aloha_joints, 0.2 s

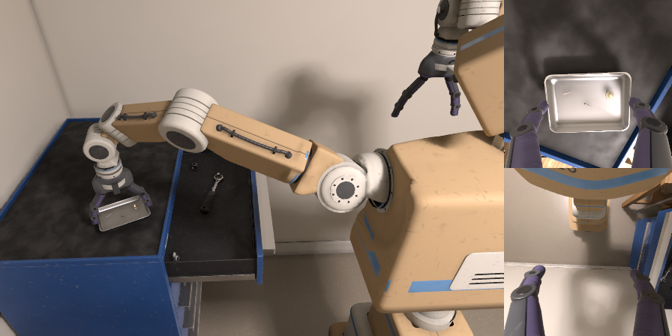R joints 157 -14 -109 75 -73 71 88, 284 4 419, 0 0 -100, 0 100 0, 126, tips 0 -74 146, 0 74 147. L joints -22 117 -37 57 -33 50 -159, 220 779 175, 11 5 -99, 44 -90 0, 124, tips 0 71 147, 0 -69 147. Torso joints 527. Camera -475 471 849, 79 -4 -61, -5 -100 0
[-0.377, 2.041, -0.646, 0.994, -0.582, 0.871, -2.782, 0.98, 0.000, 0.071, 0.147, 0.000, -0.069, 0.147, 2.739, -0.237, -1.906, 1.309, -1.272, 1.237, 1.540, 1.00, 0.000, -0.074, 0.146, 0.000, 0.074, 0.147, 0.527]

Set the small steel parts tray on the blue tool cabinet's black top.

[-0.400, 2.022, -0.640, 1.000, -0.542, 0.844, -2.754, 0.87, 0.000, 0.057, 0.150, 0.000, -0.048, 0.151, 2.737, -0.236, -1.905, 1.311, -1.273, 1.234, 1.541, 1.00, 0.000, -0.074, 0.146, 0.000, 0.074, 0.147, 0.528]
